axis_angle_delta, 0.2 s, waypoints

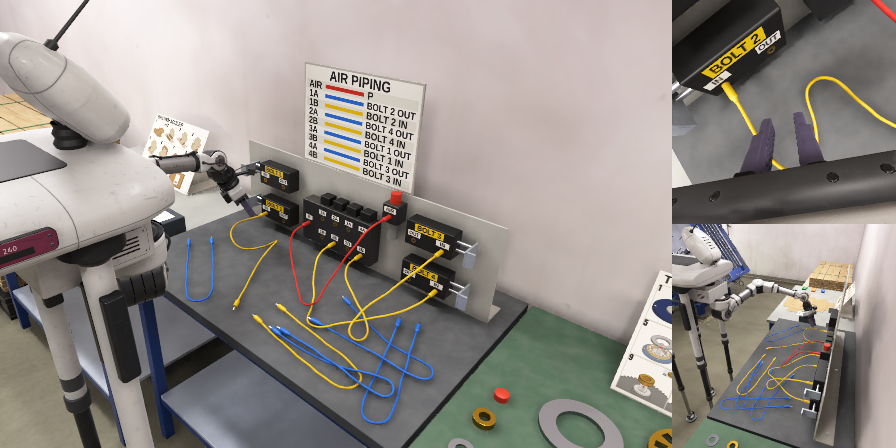R 811 321 976, 45 -19 -87, -41 -91 -1, 23. Base. Camera -150 -853 1705, 69 57 -46, 65 -76 4

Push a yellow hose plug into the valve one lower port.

position: -2.5 -3.6 0.1; rotation: -0.03 0.00 -1.00 19.0
base: 0.0 0.0 0.0
